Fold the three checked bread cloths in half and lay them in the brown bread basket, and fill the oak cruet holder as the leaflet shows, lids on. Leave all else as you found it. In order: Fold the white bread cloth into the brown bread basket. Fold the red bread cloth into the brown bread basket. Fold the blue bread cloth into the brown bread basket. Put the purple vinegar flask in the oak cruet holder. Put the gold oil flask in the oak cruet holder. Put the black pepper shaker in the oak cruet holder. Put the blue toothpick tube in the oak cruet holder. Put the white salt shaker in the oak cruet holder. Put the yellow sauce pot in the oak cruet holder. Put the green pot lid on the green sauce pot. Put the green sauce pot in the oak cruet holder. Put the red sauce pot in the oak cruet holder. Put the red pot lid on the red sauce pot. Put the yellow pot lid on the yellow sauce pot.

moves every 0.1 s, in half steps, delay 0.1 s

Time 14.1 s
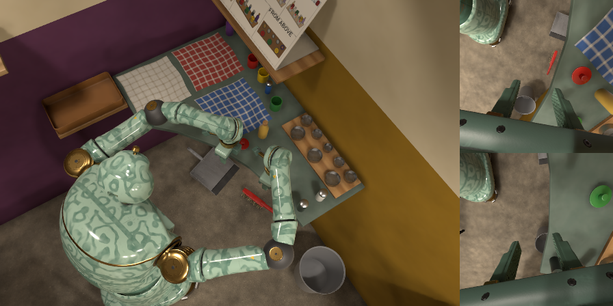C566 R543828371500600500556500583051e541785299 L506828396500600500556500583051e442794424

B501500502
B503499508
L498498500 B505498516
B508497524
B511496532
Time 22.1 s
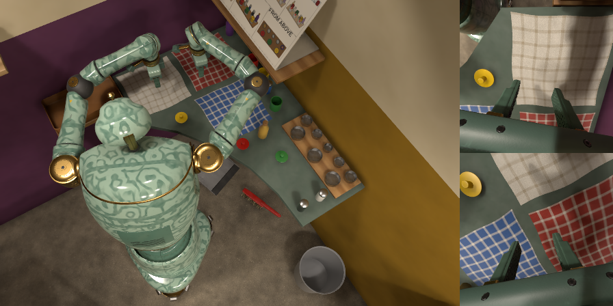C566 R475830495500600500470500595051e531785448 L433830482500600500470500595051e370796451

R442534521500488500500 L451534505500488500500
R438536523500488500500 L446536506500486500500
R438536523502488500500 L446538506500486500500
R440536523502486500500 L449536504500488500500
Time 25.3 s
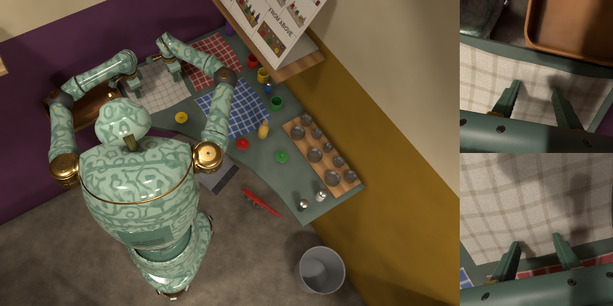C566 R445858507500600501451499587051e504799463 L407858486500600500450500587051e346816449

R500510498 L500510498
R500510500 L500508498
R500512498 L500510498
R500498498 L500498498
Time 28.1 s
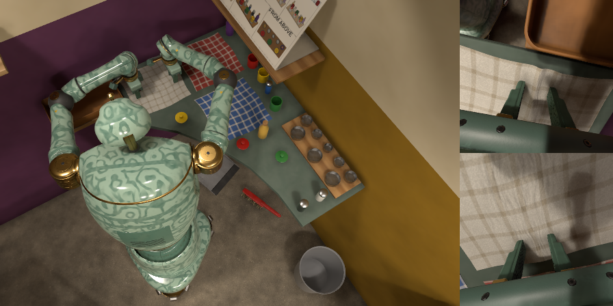C566 R445861507500600500451500587036e504801463 L407860486500600500450500587036e346818449

hold
R500506502502500500496 L498506502500500500495
R500506502
R500504502500500500495 L498504502500500502496
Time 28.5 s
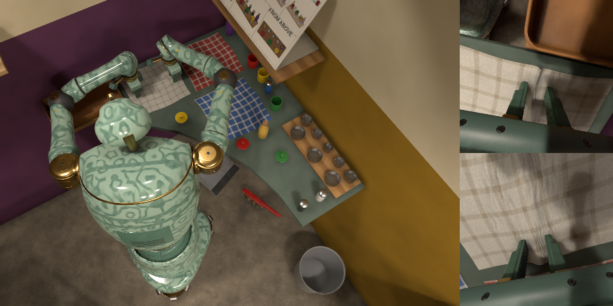C566 R445861507500600500451500587028e504801463 L407860486500600500450500587028e346818449

L498506502
R500506502502500500496 L498506500500500500495
hold
R500506502500500500495 L500506500500500500496
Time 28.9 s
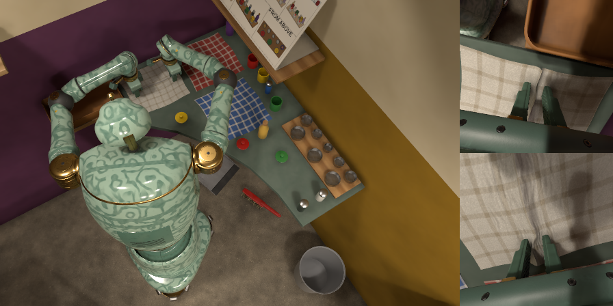C566 R445861507500600500451500587020e504801463 L407860486500600500450500587020e346818449

hold
R500504502500500500495 L498506502500500502495
hold
R500506502502500500496 L498506502500500500496
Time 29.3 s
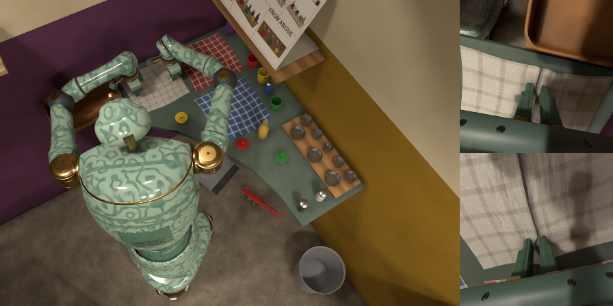C566 R445861507500600500451500587012e503801463 L407860486500600500451500587012e346818449

hold
R500506502500500500495 L498506500500500500495
hold
hold
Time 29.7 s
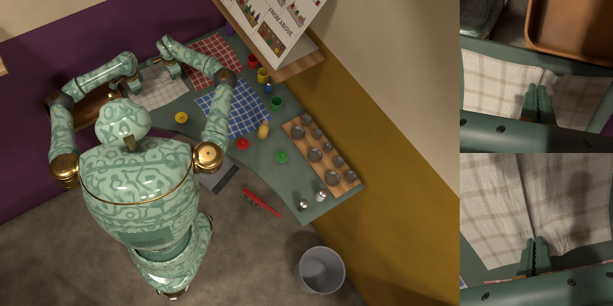C566 R445861507500600500451500587002e503801463 L407860486500600500451500587002e346818449

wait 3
R500500502 L498500502
R500494502 L498494502
R500484500 L500486500
R502474498 L500476498
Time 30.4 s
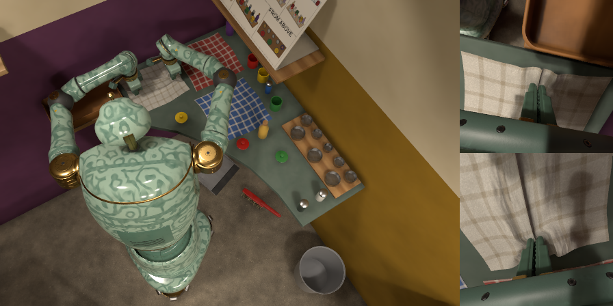C566 R445861507500600500451500587002e503801463 L407860486500600500450500587002e346817449

R502468498 L500468498
R500466498 L500464498
R500462500 L500462498
R500462498 L500462498
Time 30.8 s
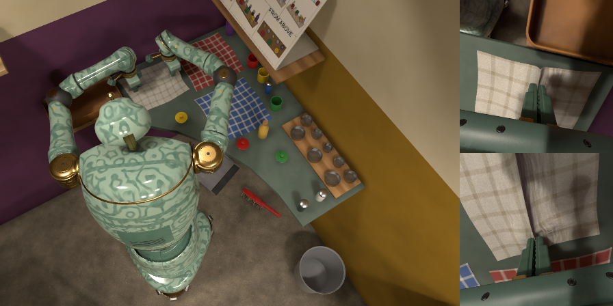C566 R445854507500600500451500587002e503797463 L407853486500600500450500587002e346813449

R500460498 L500462500
R500462498 L500462500
R500462500 L500462498
R500464498 L500462498
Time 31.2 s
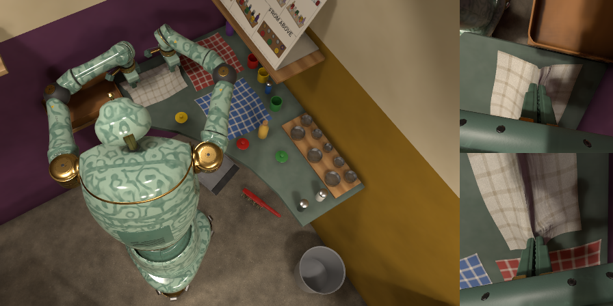C566 R445846507500600500451500587002e503792462 L407845486500600500450500587002e346806449

R500462498 L500462498
R500462498 L500462498
R500462498500500502500 L498462498
R500462498 L498462498
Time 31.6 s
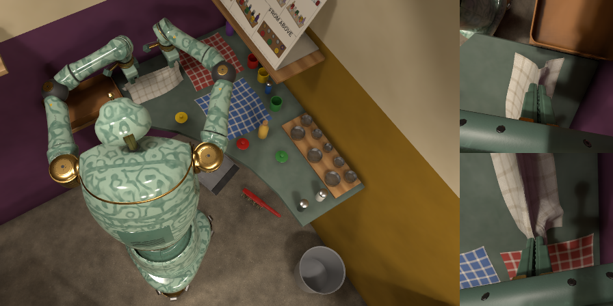C566 R445838507500600500451500587002e502788461 L407837486500600500450500587002e347800449

R502460498 L500462498e506480499
R500462498 L500462498
R500462500 L500462500
R500464500 L500464500
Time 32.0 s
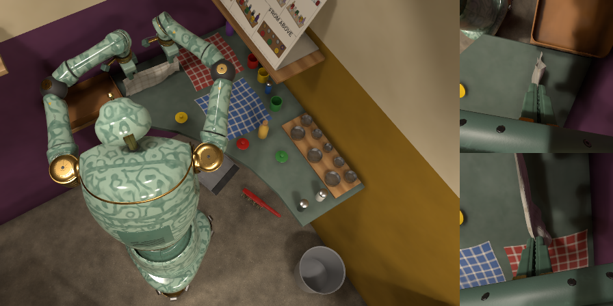C566 R445830507499600500451500587002e501783460 L407829486500600500450500587002e348795449

R502466498 L500468498
R500472498 L498472498
R500478498 L498478498
R500486498 L500486498
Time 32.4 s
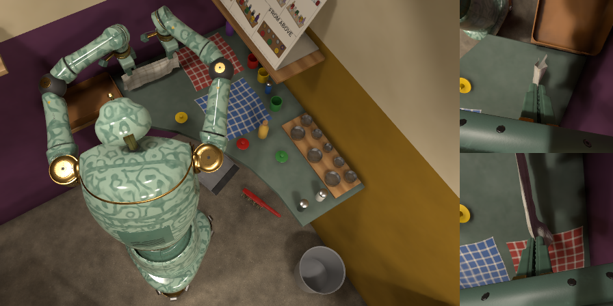C566 R445823507499600500451500587002e500779458 L407823486500600500450500587002e349789448

hold
hold
hold
hold
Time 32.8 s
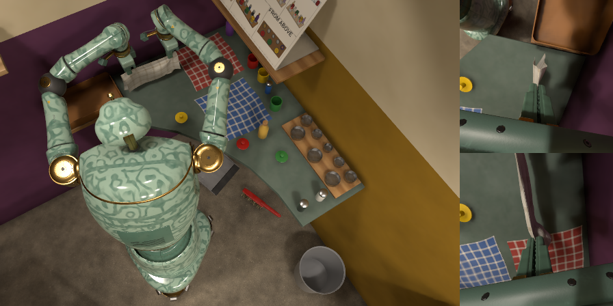C566 R446822507500600500451500587002e499778458 L407821486500600500450500587002e349788447

hold
hold
hold
hold
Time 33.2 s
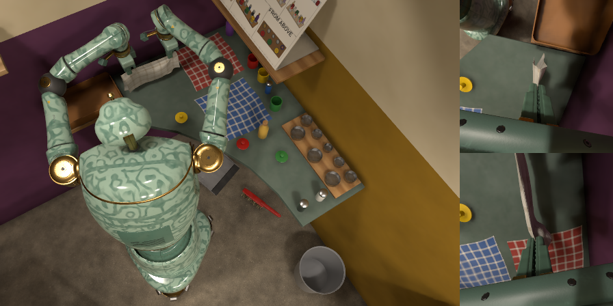C566 R446822507500600500451500587002e499778458 L407822486500600500450500587002e349788447

hold
hold
hold
hold
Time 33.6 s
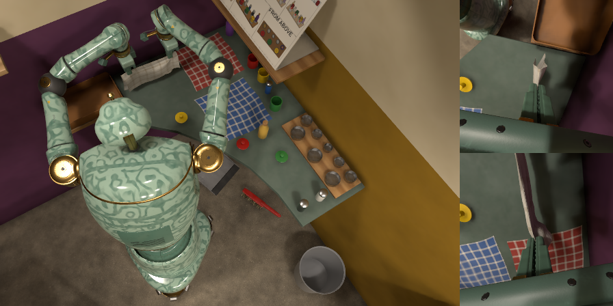C566 R446822507500600500451500587002e499778458 L407822486500600500450500587002e349788447

hold
hold
R494494499502498500500 L492494497
R488488498504498501500 L486488496502500502500
R479482495506500501500 L479484495506500503500
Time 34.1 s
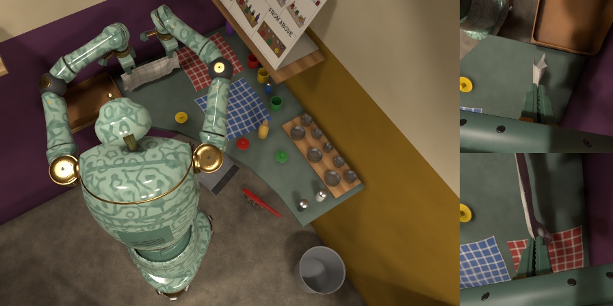C566 R445822507499600500450499587002e499778458 L407821486500600500450500587002e349788447

R473478494506500503500 L471480493506500503500
R463476492508500503500 L463476492508500503500
R457474491509500505500 L455474491507500505500
R451478488509500505500 L451478488509500507500
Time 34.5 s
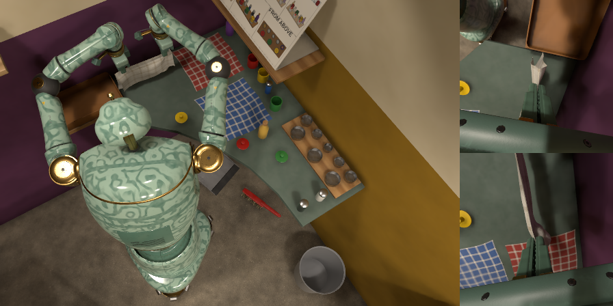C566 R439818506498600505450495587002e496776458 L401817485498600504450495587002e344785445

R449484488511500506500 L450482486511500508500
R447490488511500506500 L448490486511500508500
R448494486511500506500 L448494486509500507500
R448498486511500508500 L446498486509500507500
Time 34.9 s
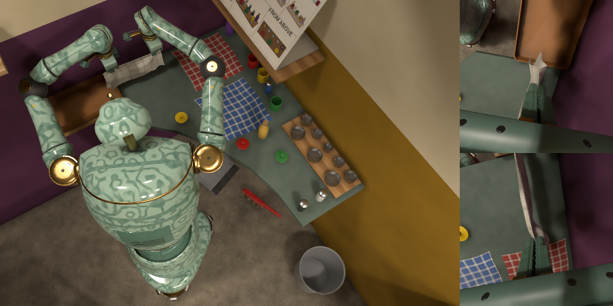C566 R429815504494599512451486586002e492775457 L390814482493599512451486586002e335782440

R448498486511500508500 L446498486511500508500
R448500486511500506500 L446498486511500508500
R448500486511500506500 L448498484511500506500
R448500484513498506500e479512505 L448500484511500506500
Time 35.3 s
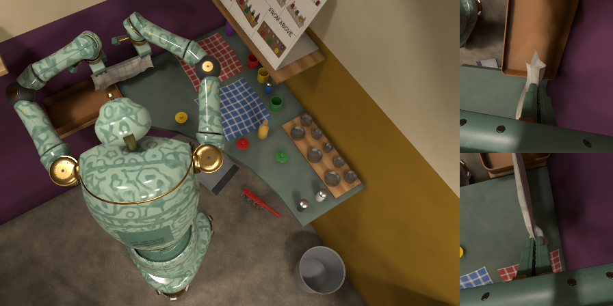C566 R417814501489597520452477584002e487776458 L378814480488597520452477585002e325783435

R448498486513498508500 L446500486511500508500
R448498486511500508500 L446498486511498508500
R448500486511500506500 L448496484511498508500
R448500484511500506500 L448498484511500508500
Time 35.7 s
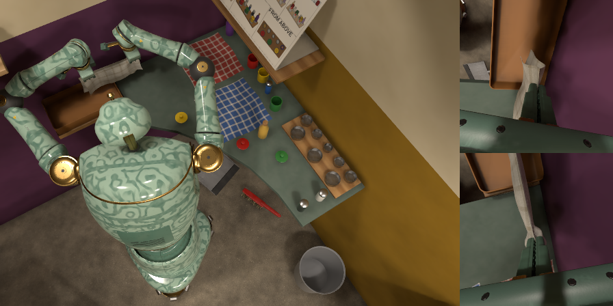C566 R407814499484595527452469582002e482778458 L368814477485595527453469583002e316785428

R448498486511500508500 L446498484509500507500
R450498486513500508500 L446498486509500507500
R450498486513500506500 L446498486511500508500
R448498486511500506500 L446498484511500508500
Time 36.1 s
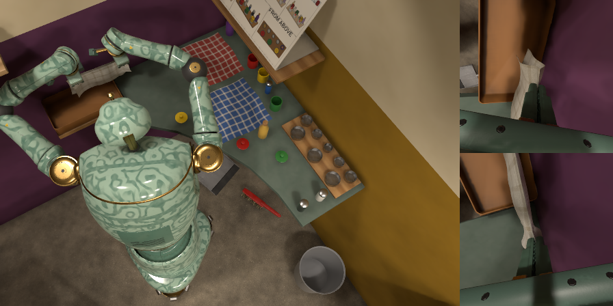C566 R394815495479591536454459579002e475778458 L356814474480591535455459579002e308788420

R448498486511500506500 L446498484511498508500
R450500486513500506500 L446500486511498508500
R450504486511500506500 L448504486511500508500
R449508488511500506500 L448508486509500507500
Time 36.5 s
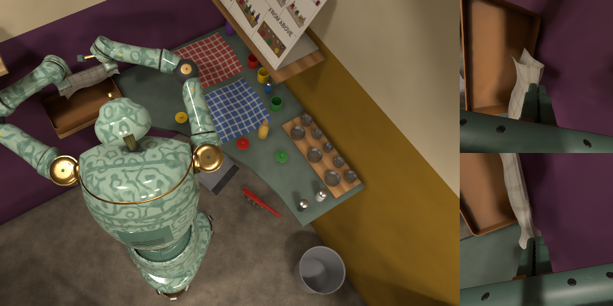C566 R383815492475587543456450575002e468779456 L344814471475587543457451575002e301792411

R451512490509500505500 L450512486509500505500
R461518492507500505500 L457516489508500503500
R470520495506500503500 L467518491504500503500
R480518497 L479516495502498502500
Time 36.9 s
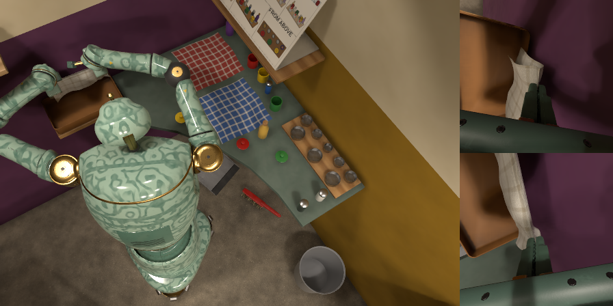C566 R373817490472583548458444572002e460781455 L334816469473583549459444572002e295798402

R488512498502502500500 L484512496502498502500
R496506499
R500500500502500500500 L496500497
hold
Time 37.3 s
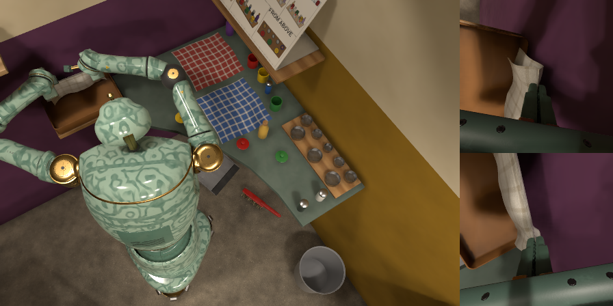C566 R369820489471582550459443571002e457783454 L331819468471582549459443571002e294801399

hold
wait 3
R504502503 L500502500
R503506505 L500504500502500502500
R501510504502502500500 L500508502
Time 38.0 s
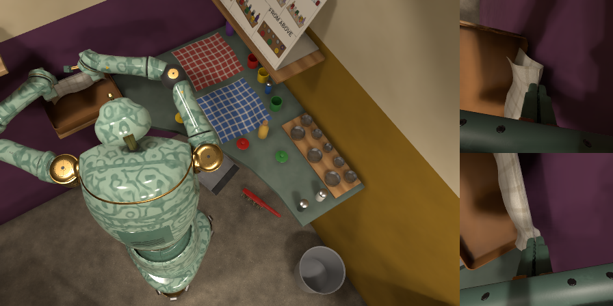C566 R369820489471582550459442570002e457783454 L330820468471582549459443571002e294801399

R499512504 L498512502502500502500
R499516506502502500500 L495516503504500501500
R499518508504502501500 L495518505506500503500
R496520512504500503500 L495518507
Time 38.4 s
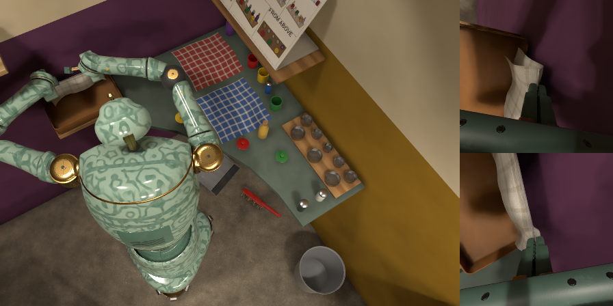C566 R368823490471581551460441570002e457784454 L330822469471581551460441570002e293802398

R496518514504500503500 L493518509504500503500
R496516514506502503500 L492516511506500503500
R494516513506502501500 L492516513506500503500
R496518514504500501500 L492516511
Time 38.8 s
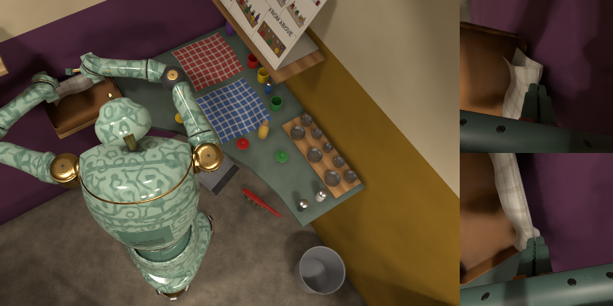C566 R367827492469579553461438569002e456787455 L329826471469578554461438568002e293805397

R498520510 L495518507
R506520501496500497500 L502518498496500497500
R509518491491500495500 L506518489492498497500
R512516486489502492500e496512501 L509516481489498494500
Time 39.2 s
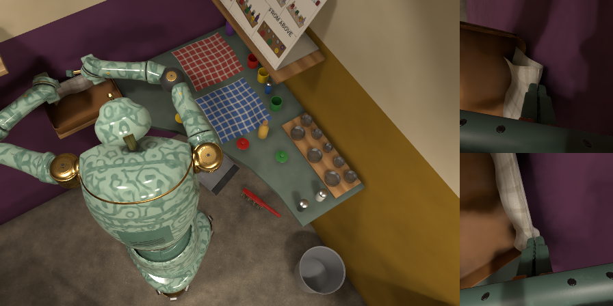C566 R366831494469579554461438568002e456790456 L328830473470578554461438568002e293807396

R515516482487502492500e498508502 L511516479487500492500
R515514482487500492500 L511514479487500492500
R515514480487500492500 L511514479487500494500
R515514480487502492500 L511512479487500494500
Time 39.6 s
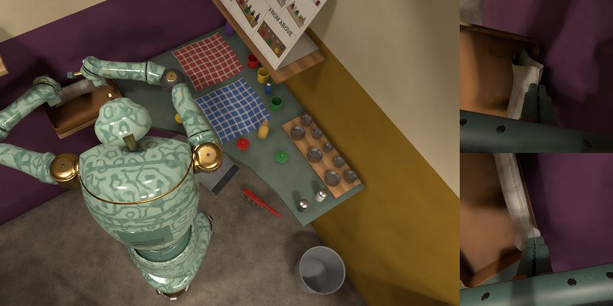C566 R368834490473584546458446573002e455791456 L330834469473584547458446573002e293807396

R515514482487500492500 L513514480487500492500
R515514482487500492500 L513514480487498492500
R515514482489500492500 L511516479487498492500
R513516482489500492500 L511516481487500494500
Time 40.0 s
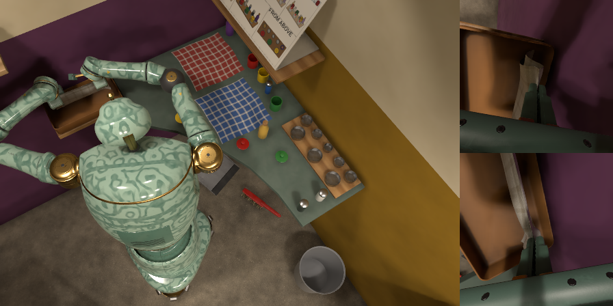C566 R370837486477590538456455578002e455792456 L332837465478589539456455577002e293806396

R513516482487500492500 L511516481487500494500
R513518484487502492500 L511516481487500494500
R513518484489502492500 L511516481487500492500
R511516481489500492500 L509518481489500492500
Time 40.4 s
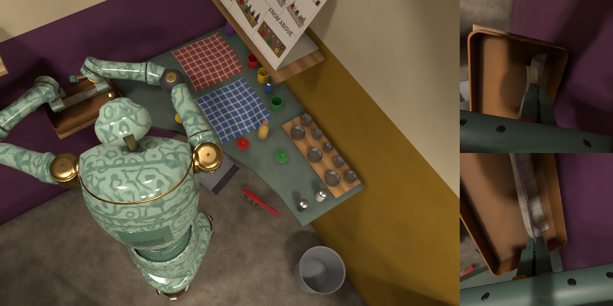C566 R373841483482594530454465581002e455792456 L334840461482593531454464581002e293806397

R511516481489500492500 L509518481489500494500
R511516481489500492500 L511516481489500494500
R513518482487500492500 L511516481487500494500
R511518483489500494500 L509518481487500494500
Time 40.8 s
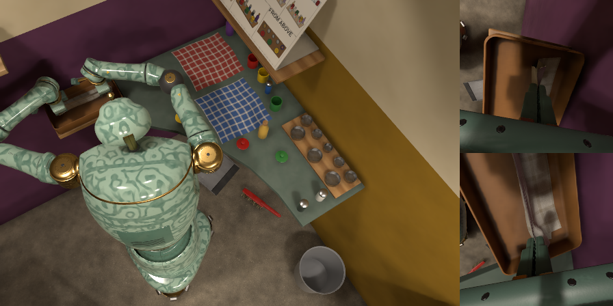C566 R375845479487597523453474584002e454793456 L336844458487596523452473584002e293807396

R511518483489500494500 L509518483489500494500
R510516485489500492500 L509518483489500494500
R510518485489500492500 L509518483489500492500
R508518485491500495500 L508518485489500492500
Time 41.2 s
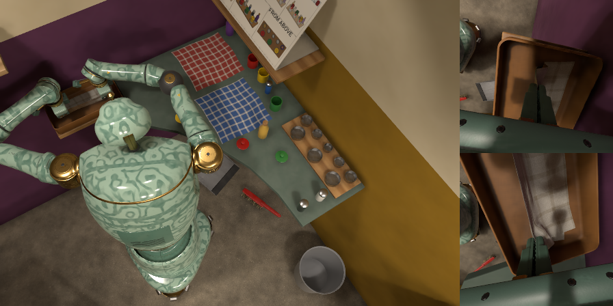C566 R377849476492599515451483586002e453795456 L338848454491598515451483586002e293808396

R508518487491500495500 L506518487491500495500
R508516489491500495500 L506516487490500497500
R508514489493500495500 L506514489492500497500
R505510493494500497500 L505510493494500497500
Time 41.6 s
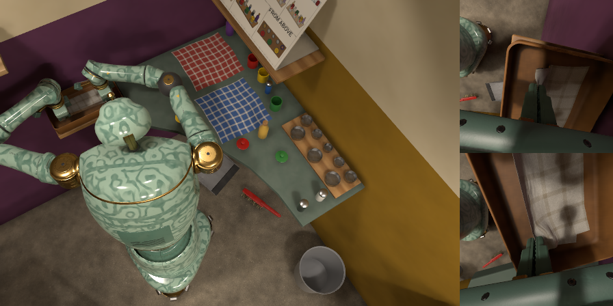C566 R378852473495600508451491587002e452797456 L340852452495599509451490587002e293809396

R505506495496500497500 L503506494496500497500
hold
L500500498
hold
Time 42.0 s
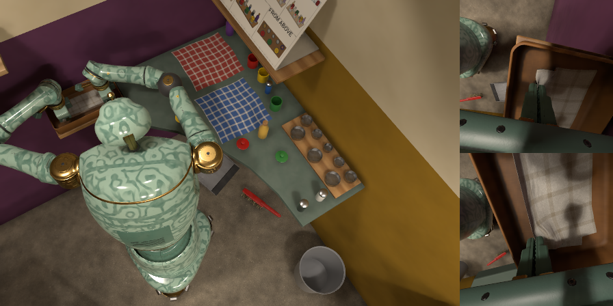C566 R379854472497600504451495587002e452798456 L341854450497600505451494587002e293809396

hold
R500500500500500500510
R500500498500500500509
R500498498
hold
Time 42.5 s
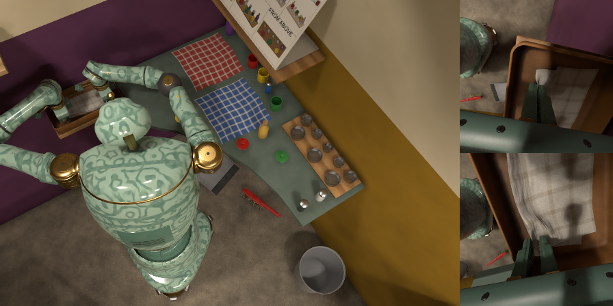C566 R379855472497600504451495587011e452798456 L340854450497600505451494587002e293809396

hold
hold
R500498500
R500494502500500500503
R497486504
